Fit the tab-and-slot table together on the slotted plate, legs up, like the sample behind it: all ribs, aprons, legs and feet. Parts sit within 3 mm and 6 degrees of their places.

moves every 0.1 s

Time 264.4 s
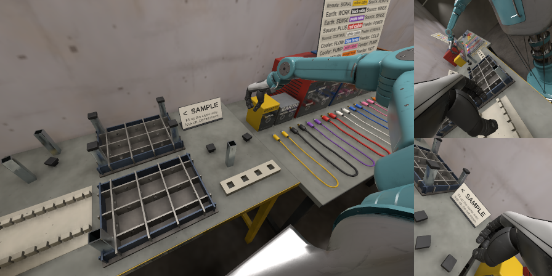C544 R548604406500600500439500580011t516534624i521560625m504560625e593535327 L379597278500600500415500447046t515484624i521423625m504423626e375531203 E469544

R475499504500497501500 B497496487
R479500503 B497496489
R484500503500498500500 B498497491
R488500502 B499497493
R492500501 B499498495
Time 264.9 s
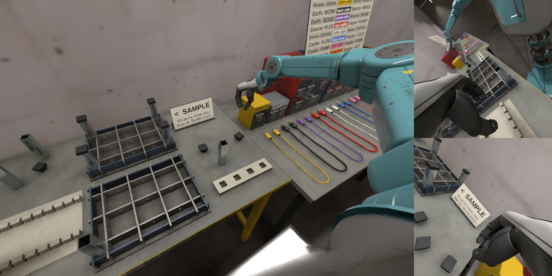C544 R538604408500600500436500577011t516534624i521560625m504560625e586535330 L379597278500600500415500447046t515484624i521423625m504423626e375531202 E469544

R495500501
R499500500
hold
hold
hold
hold
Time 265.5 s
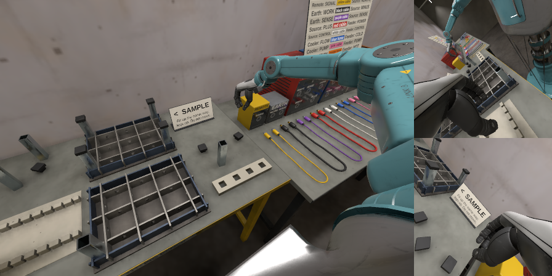C544 R537604408500600500436500577011t516534624i521560625m504560625e586535331 L379597278500600500415500447046t515484624i521423625m504423626e375531203 E469544

hold
R500505500t500498500i500502500m500502500
R500513500t500492500i500508500m500508500
R501525500t500487500i500513500m500513500
R501536500t500483500i500516500m500516500
